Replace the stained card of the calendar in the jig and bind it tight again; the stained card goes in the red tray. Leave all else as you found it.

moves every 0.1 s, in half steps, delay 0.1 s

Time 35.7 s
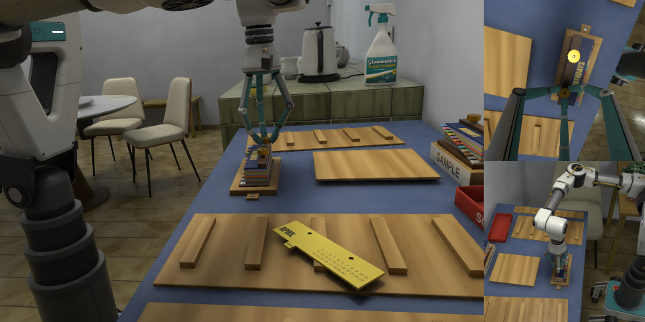C519 R512552438500600500405500531019t500485699i513508699m486508699e487477353

R497498501500352500500
R497498501500352500500t500505499m510498497
R499498502500354500500
R499498502500354500500
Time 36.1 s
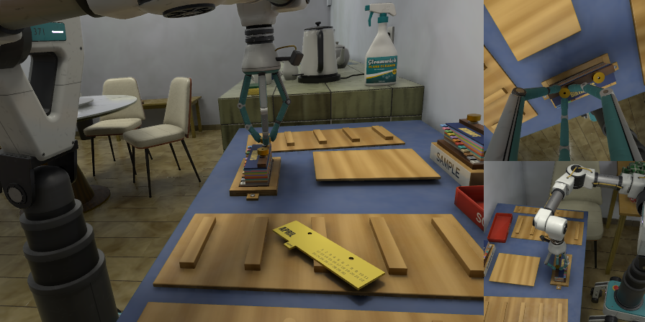C519 R512552438500600500417500445019t500485699i514507699m486508699e487479352

R499498502500352500500
R497498501501352498500
R497498501501352498500
R497496501500352500500
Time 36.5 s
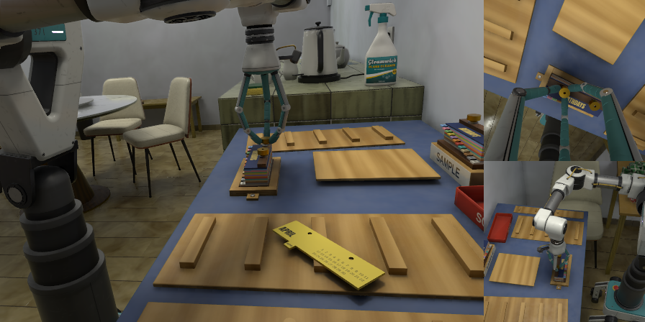C519 R512552438500600500491500400019t500485699i514507699m486509699e487480352

R499496504500352500500
R499498504500352500500
R499498504500352500500
R499498502498352499500
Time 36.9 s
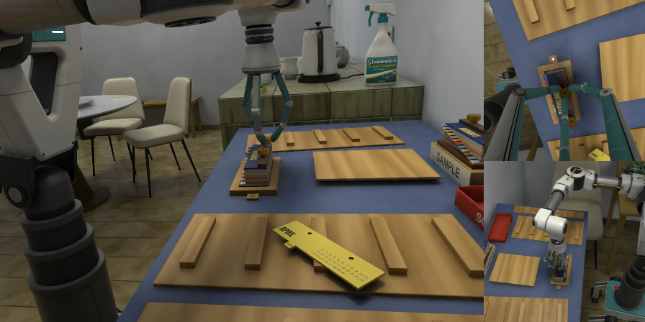C519 R512552438500600500572500431019t500485699i514507699m486509699e487481352

R499496502498354499500
R499498502500354500500
R497498501500352500500t500504499i493497498m507498498
R497498501500352500500t500501500i498499500m502500500
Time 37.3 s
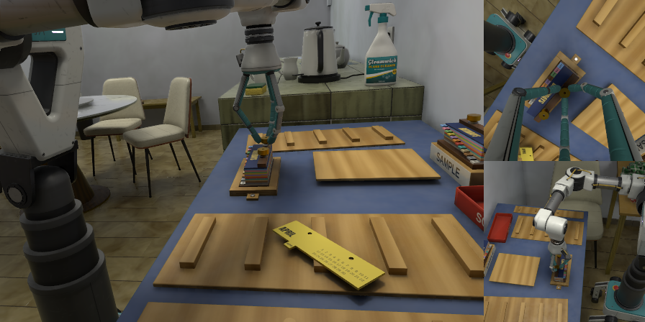C519 R512552438500600500599500513019t500485699i514507699m486509699e487482353

R497496501500366500500t500499500i501500500m499500500
R499498504500412500500t500498500i501500500m499501500
R499498504t500497500i502500500m499501500
Rt500497500m498502500
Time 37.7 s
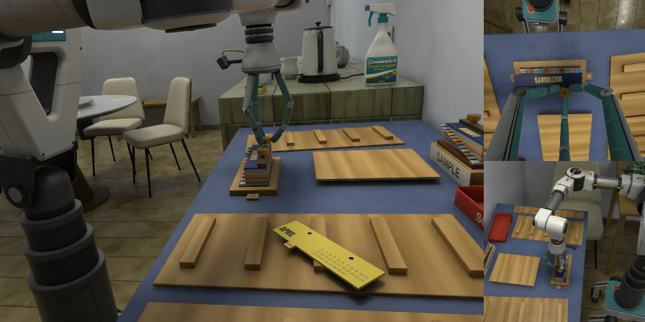C519 R512552438500600500561500579022t500483699i515509700m485509699e487483352

Ri502501500
Rt500498500m498501500
R499498502500514500500t500498500i502501500m498500500
R499498502500558500500i501501500
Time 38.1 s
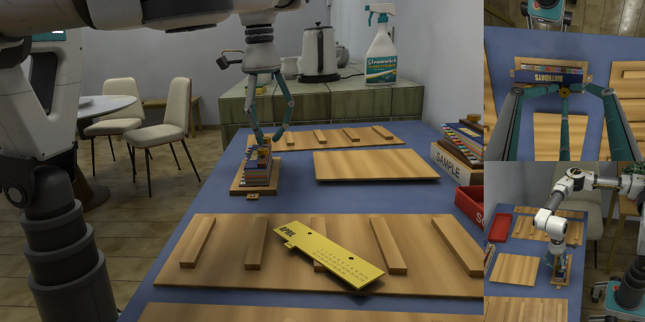C519 R512552438500600500557500582027t500480699i517510700m483511699e487483352

R499498502500604500500
R497498501500634500500
R497498501500644500500
R497500501500646500500
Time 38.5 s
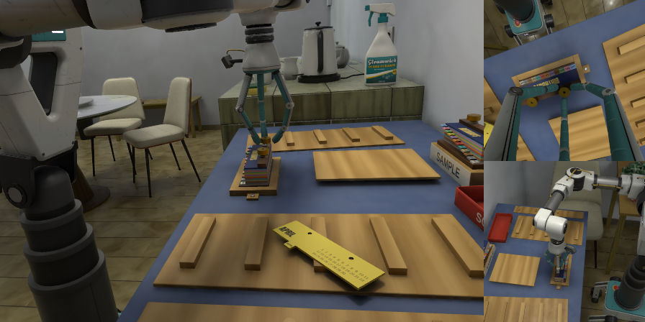C519 R512552438500600500590500544030t500479699i518510700m482511699e487483352

R499500502500648500500
R499498502500648500500e499490502
R499498502500648500500
R499498502500646500500
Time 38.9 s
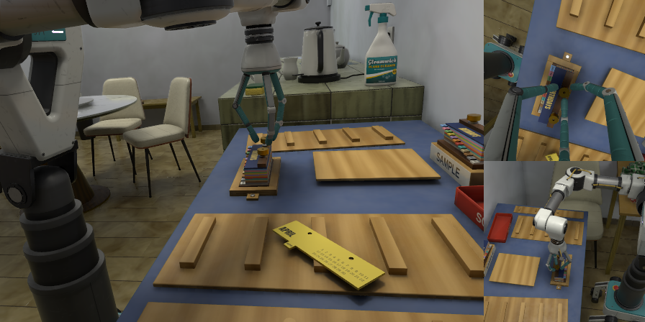C519 R512552438500600500591500458030t500479699i518510700m482511699e487482352

R497500503500646500500
R499498502500646500500
R497498503500646500500
R497498503500648500500
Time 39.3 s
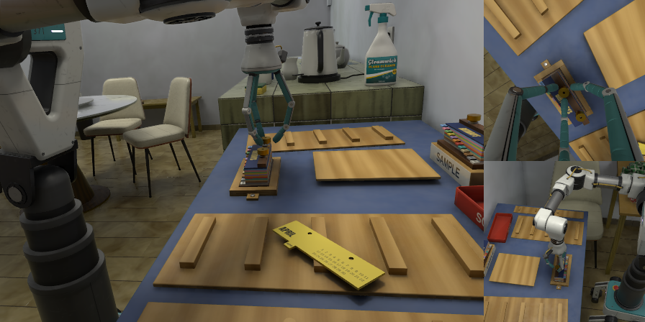C519 R512552438500600500524500403030t500479699i518510700m482511699e487480352

R497498501500648500500
R499498502500648500500
R499498502500646500500
R499498502500646500500
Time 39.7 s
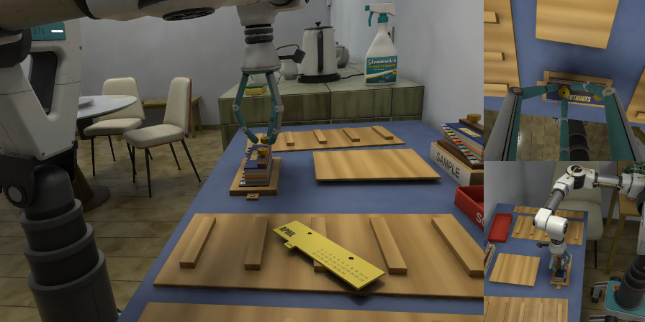C519 R512552438500600500439500421030t500479699i518510700m482511699e487479352

R499498502500646500500
R499498502500646500500
R499498504500648500500e499486502
R497500503500648500500
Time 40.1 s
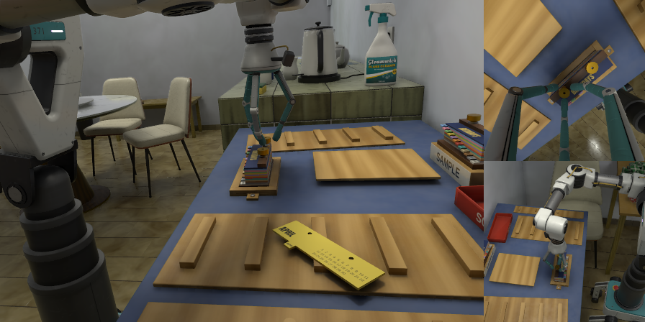C519 R512552438500600500400500497030t500479699i518510700m482511699e487478352

R497500503500648500500t500503500i496498500m503498500
R499498502500646500500t500504500i495497500m504497500
R499498502500632500500t500504500m504497500
R499498502499588502500t500504500i496498500m504498500
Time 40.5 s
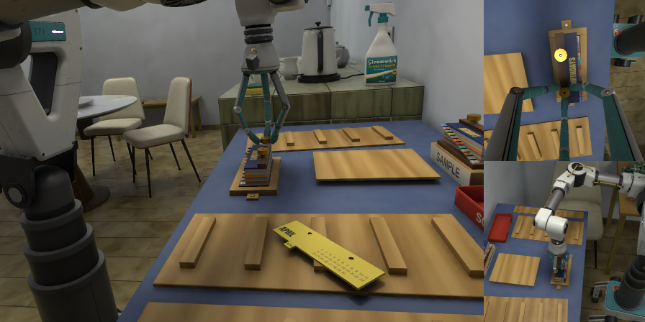C519 R512552438501600500435500576024t500481699i515509700m484509699e487475353

Rt500504500i499500499m504498500
R499498502500512500500t500502499i495498498m504497498
Rt500505498i489495496m509494496
Rt500506498i488495496m509493496
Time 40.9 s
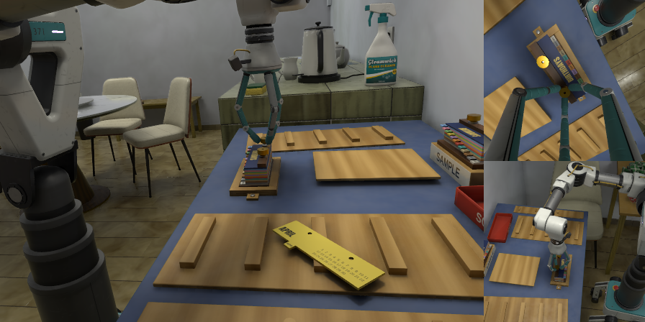C519 R512552438500600500469500595020t500484699i515507700m486509700e487474353

R499498502500484500500t500506498
R497498501500440500500
R497498501500396500500
R497498503500366500500i491495497m511496496
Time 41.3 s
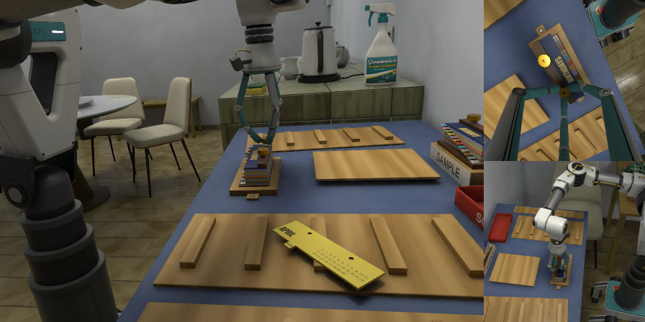C519 R512552438500600500458500591018t500484699i513507699m486507699e487475353

R499498504500356500500
R499498504500354500500
R499498502500354500500
R499498502498354499500
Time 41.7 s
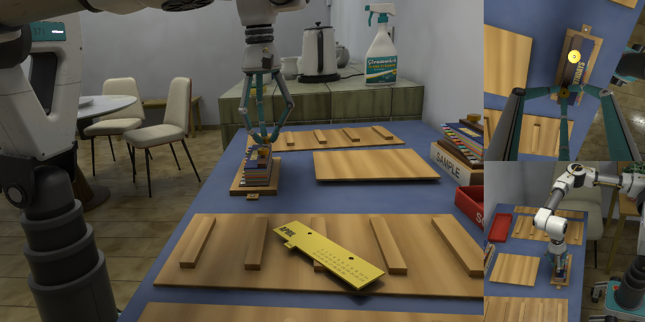C519 R512552438500600500405500530018t500484699i513507699m486507699e487477352

R497498501498354499500
R497498503500354500500
R497498501500354500500
R499498502500354500500
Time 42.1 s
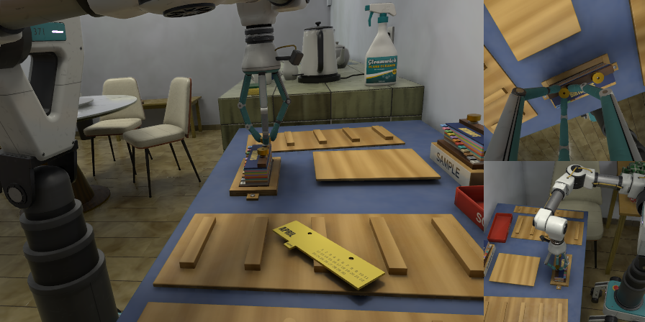C519 R512552438500600500417500445018t500484699i513507699m486507699e487479353

R499498502500352500500
R499498502500352500500
R499498502500354500500t500507498i489494496m513495496
R497498501500354500500t500509497i488494496m514494495
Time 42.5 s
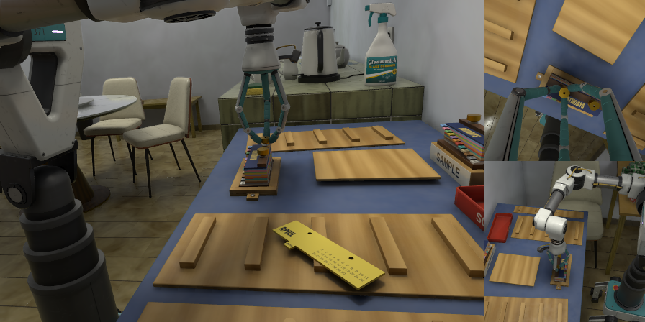C519 R512552438500600500491500400018t500484699i513506699m486508699e487480353

R497498501500354500500i487494495m515493495
R497498501500354500500i486494495m514493495
R499498502500354500500m514492495
R499498502500354500500
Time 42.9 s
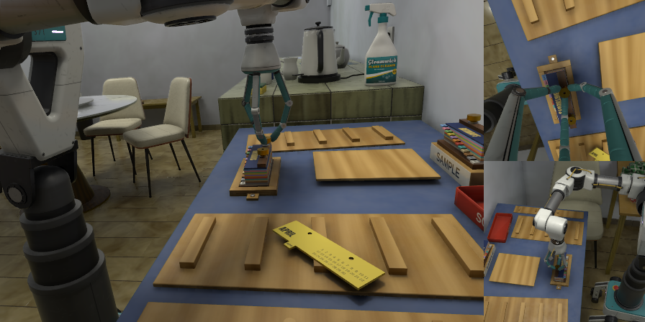C519 R512552438500600500571500430018t500485698i514506699m487508699e487481352

R499498502500354500500
R499498502500354500500
R499498502500352500500
R499498504500352500500
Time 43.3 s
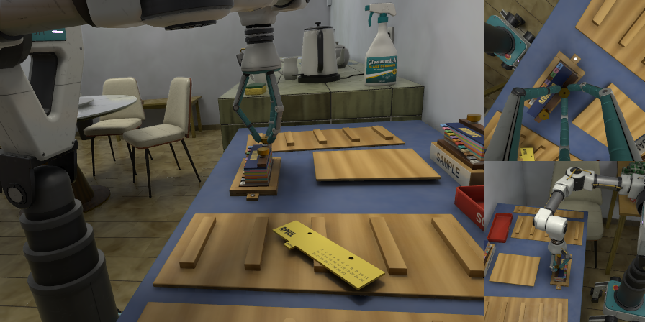C519 R512552438500600500599500511018t500485698i514506699m487508699e487482352

R499498504500368500500i485495495m513492495
R497498503500414500500
R497498501500458500500
Rt500507498i487495496m513493495
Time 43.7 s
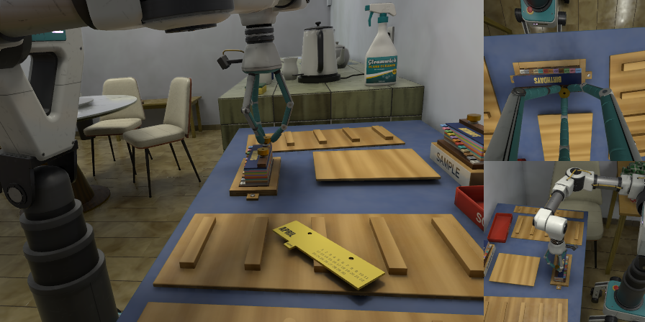C519 R512552438500600500563500578018t500485698i513507699m486508699e487483352

Rt500505499i490497497m510495497
R499498504
R499496504
R499492504m511494496
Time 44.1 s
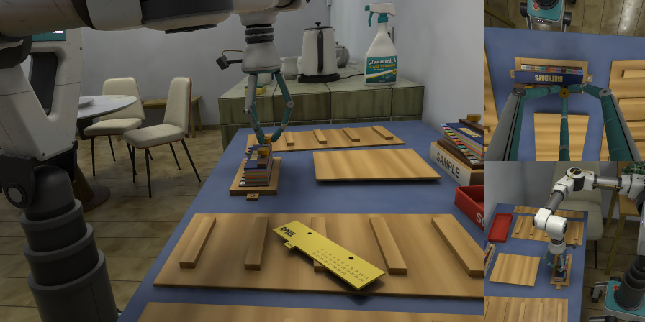C519 R512552438500600500558500582018t500485699i513507699m486508699e487483352

R499490502
R499490502
hold
hold
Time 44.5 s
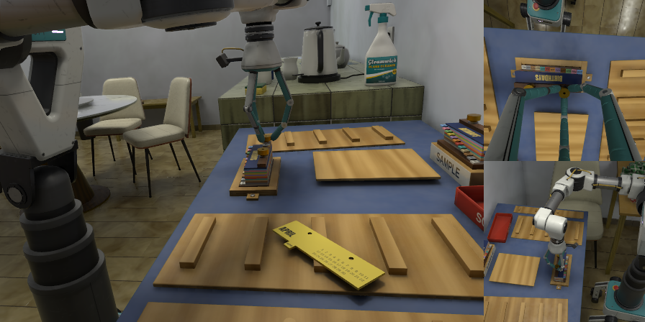C519 R512551438500600500558500581018t500485699i513507699m486508699e487482352

hold
R497488501
R499478504498504499500
R505474510498518499500
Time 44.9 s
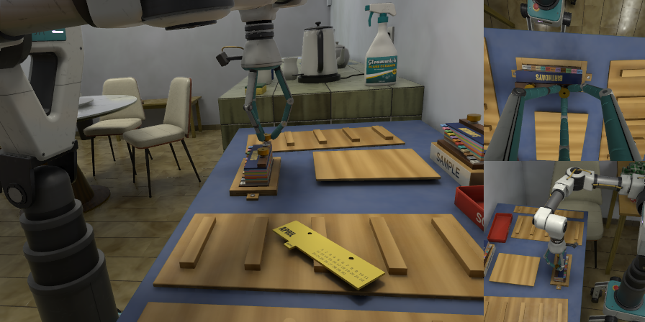C519 R512550438500600500558500581018t500485699i513507699m486508699e487482352

R513480517498534499500
R522490527500560500500
R530494536500580500500
R536498542501594498500
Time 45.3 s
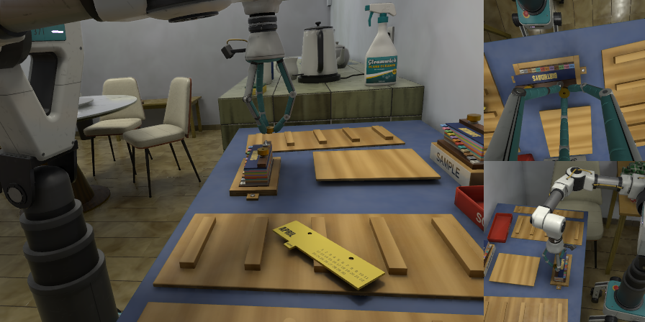C519 R515547441500600500576500564018t500485699i513507699m486508699e487480356

R537498545501598498500
R539498546501600498500t500507498i489495496m513494495
R540498544500602500500t500508497i488494495m515493494
R537498545500602500500i487493495m516492494
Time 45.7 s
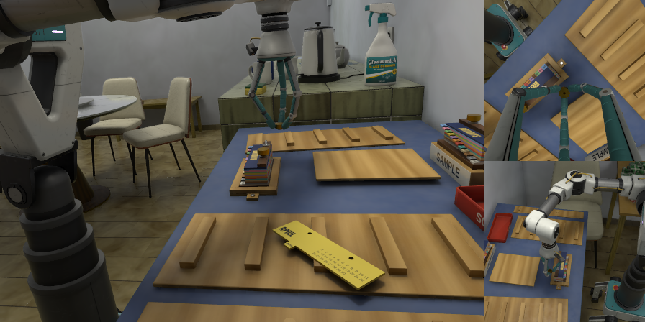C519 R522547448500600500599500510018t500485699i513507699m486508699e488479365

R536500542501602498500m515492494
R530506536501602498500i486494496
R524514528501602498500i486495496
R515526518501602498500
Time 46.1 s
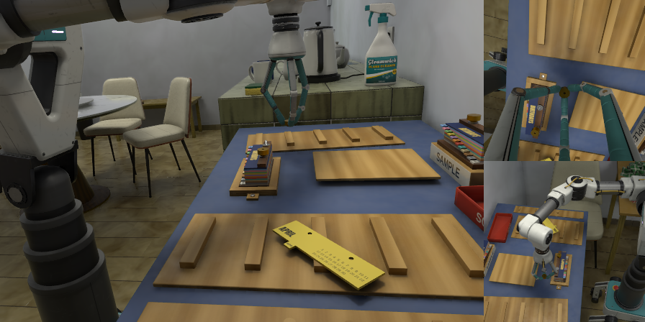C519 R528547455499600500586500450018t500485698i514506699m487508699e488479375

R507534511501602498500
R501540504501602498500
R499542502500602500500
R497542501500602500500
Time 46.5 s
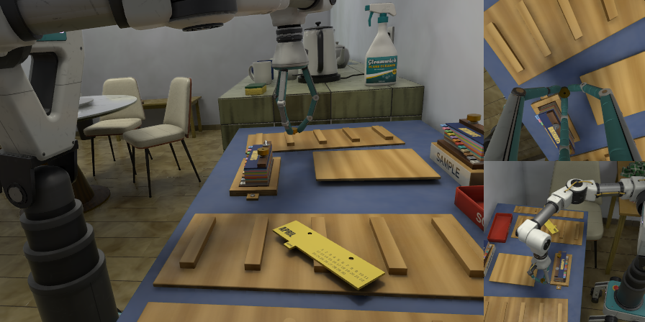C519 R530554457500600500541500409018t500485698i513507700m487508699e488482378

R497542501500602500500
R497542501500600500500
R497542501500598500500
R498536499500584500500
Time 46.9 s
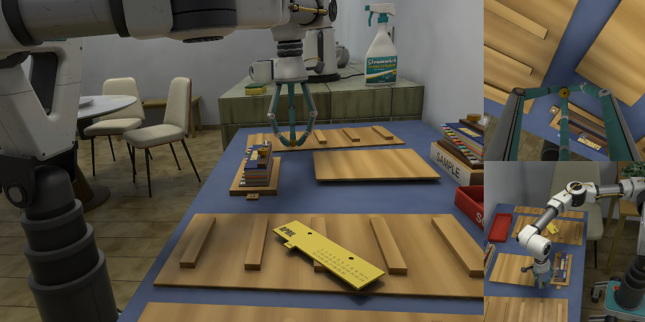C519 R530562457500600500480500402018t500485698i513507700m487508699e488486378

R497530501500566500500
R497524501500540500500t500506499i488496496m512493496
R497522501t500504499i490497497m510494496
R498514499m511493496
